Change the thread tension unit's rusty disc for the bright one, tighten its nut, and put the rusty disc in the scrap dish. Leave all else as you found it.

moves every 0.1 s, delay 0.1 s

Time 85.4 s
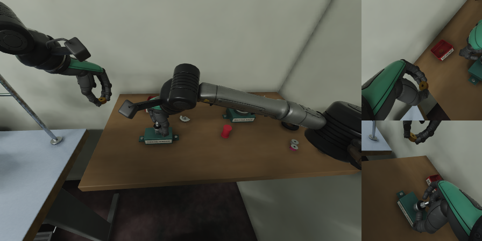C543 R487579326498600503447497585021t517521607i517571607m507544569r490541560l478540554e585548296 L445560334500600500478500402016t515469624i523439625m506438625r490457556l478458551e387511243

R500496500m500500504r500498504l500499504
R500490500l501499502
R500483500r500500502l501500502
R500476500
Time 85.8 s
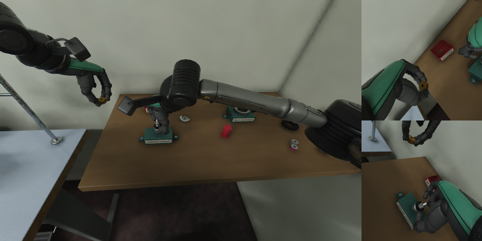C543 R487576326498600503447497585021t517522607i517572607m507544574r490539564l479539559e585547296 L445560334500600500478500402016t515469624i523439625m506438625r490457556l478458551e387511243

R503474501r500501501
R509475504r500501501
R521481509 L502499500500498501500
R535486514 L505499499500494501500
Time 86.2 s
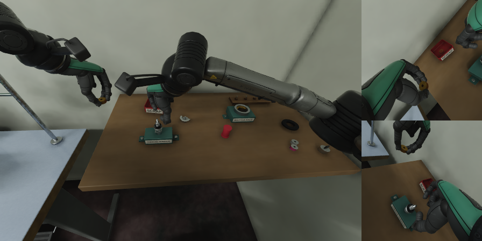C543 R489567327498600503447497585021t517522607i517572607m507544574r490540565l479539560e585543297 L445560334500600500478500402016t515469624i523439625m506438625r490457556l478458551e387511243

R545489518499500500500 L511498497501485500500
R549490520 L518497495501475500500
R549490521 L524497495500468500500e524476520
R550491521 L527497495500463500500t500484495i499508497m500508497e533474527
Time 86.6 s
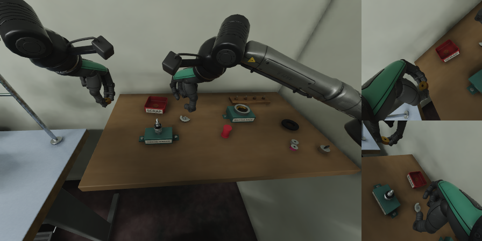C543 R506562334498600502447497585021t517522607i517572607m507544574r490540566l479539560e598541291 L449560333500600500499500400016t515469624i523439625m506438625r490457556l478458551e390508246

R550490521499500499500 L528498494501461500500t501482495i499509497e539475529
R549490521 L528498494501461500500t501480494i499510497m500510496e544478530
R548490521 L527499494500460500500e549482530
R548490520 L528501493500460500500e551488529
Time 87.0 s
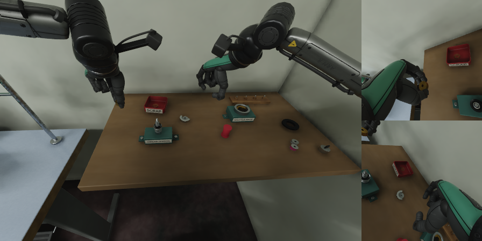C543 R529558344499600501447499585021t517522607i517572607m507544574r490540566l479539560e609539282 L462559330500600500557500418015t515469624i524439625m507437625r490457556l478458551e405498258

R547491519 L528502493500461500500i498510496e551495527
R544491518 L528502494501461500500e550500524
R535493515499500499500 L527504494501460500500e549505521
R523495510 L527504494500460499500e547509519
